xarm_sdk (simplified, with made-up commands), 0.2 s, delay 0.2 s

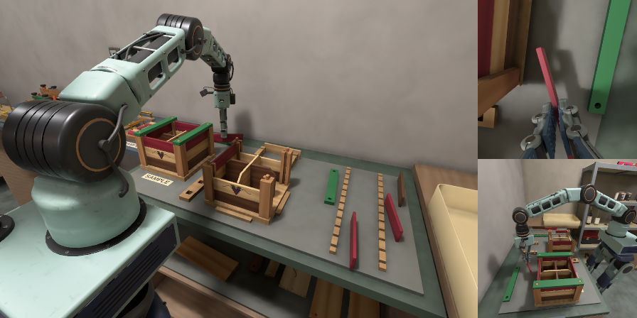R 696 143 100, 0 0 -100, 91 41 0, 6. Base. Camera -140 -348 496, 79 40 -48, 45 -90 -1
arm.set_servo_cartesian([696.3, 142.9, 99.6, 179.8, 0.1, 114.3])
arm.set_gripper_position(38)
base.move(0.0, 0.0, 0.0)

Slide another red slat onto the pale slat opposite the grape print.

arm.set_servo_cartesian([674.0, 56.1, 193.6, 179.9, 0.1, 106.7])
arm.set_gripper_position(25)
base.move(-0.1, -0.1, 0.0)
